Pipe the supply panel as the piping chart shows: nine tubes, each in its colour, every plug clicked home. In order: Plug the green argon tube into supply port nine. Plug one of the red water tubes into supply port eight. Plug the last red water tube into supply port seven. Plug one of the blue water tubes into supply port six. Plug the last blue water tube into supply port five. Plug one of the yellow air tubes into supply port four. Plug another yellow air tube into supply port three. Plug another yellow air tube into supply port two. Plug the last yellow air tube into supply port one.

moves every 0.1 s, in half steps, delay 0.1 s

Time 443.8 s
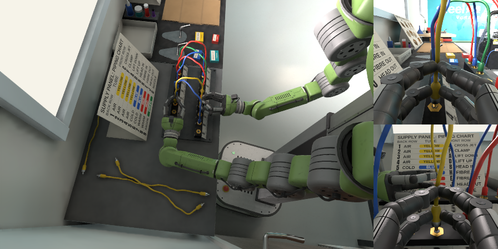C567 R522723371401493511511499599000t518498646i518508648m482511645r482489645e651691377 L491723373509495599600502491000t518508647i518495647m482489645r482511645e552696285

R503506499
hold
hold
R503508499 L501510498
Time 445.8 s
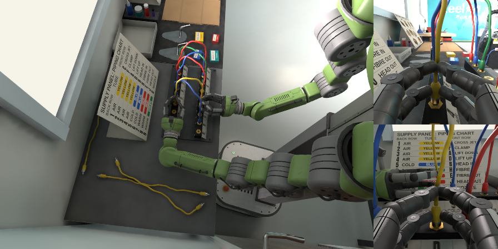C567 R522726371401493511511499599000t518498646i518508648m482511645r482489645e650692377 L491724373509495599600502491000t518508647i518495647m482489645r482511645e551696286

L503518497
L503528497
L503532497
L504534495
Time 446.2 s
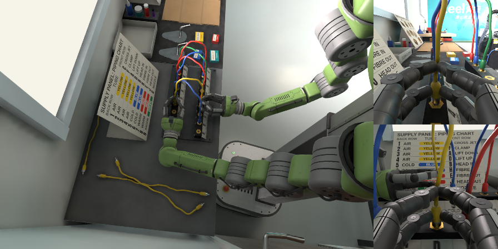C567 R522726371401493511511499599000t518498646i518508648m482512645r482489645e650692377 L491725373509495599600503491000t518508647i518495647m482490645r482512645e550696286

hold
L504528495
L504514495m500542468
L504500495
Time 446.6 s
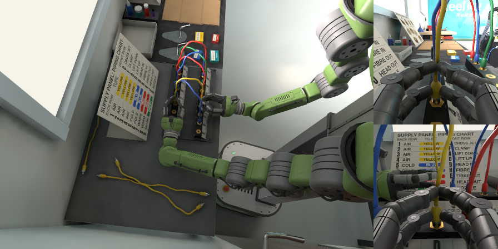C567 R522726371401493511511499599000t518498646i518508648m482512646r482489645e650692377 L491725373509497600600503492000t518508647i518495647m482490645r482512645e550695286

L504498495
hold
hold
L503502497
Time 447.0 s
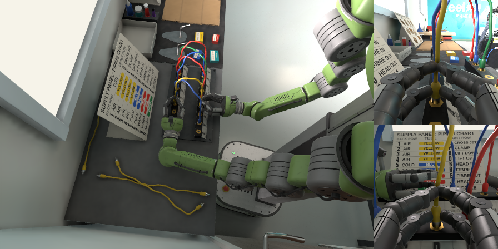C567 R522726371401493511511499599000t518498646i518508648m482512645r482489645e650692377 L491725373509496600600502491000t518508647i518495647m482490645r482512645e551696286

L503506497
L503518497
L503530497
R500498500 L503534497
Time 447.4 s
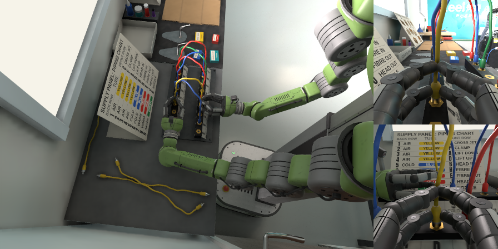C567 R522725371401493511511499599000t518498646i518508648m482512646r482489645e650692377 L491725373509496600600503491000t518508647i518495647m482490645r482512645e551696286

L504536495
hold
L504532495
L506514496
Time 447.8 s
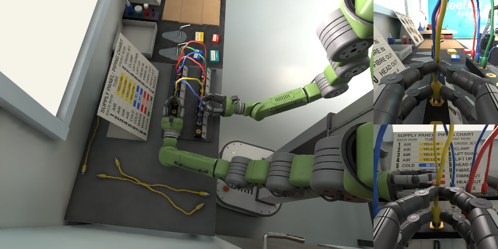C567 R523725371401493511511499599000t518498646i518508648m482511646r482489645e650692376 L491725373508498600600503492000t518508647i518495647m482490645r482512645e550695286

L506498496
L504496495
L503496497
hold
